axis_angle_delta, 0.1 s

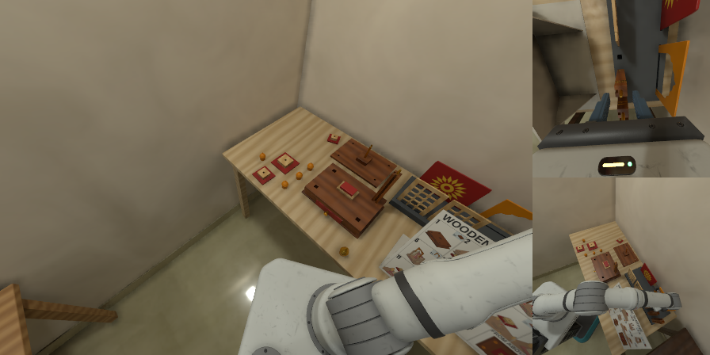R 412 -548 245, 0 0 -100, 84 -54 0, 41. Base. Camera -5 169 819, 57 15 -81, 26 -97 0

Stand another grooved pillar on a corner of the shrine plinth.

position: 0.0 0.0 -2.9; rotation: -0.39 -0.92 -0.05 0.1; gripper: 4.1
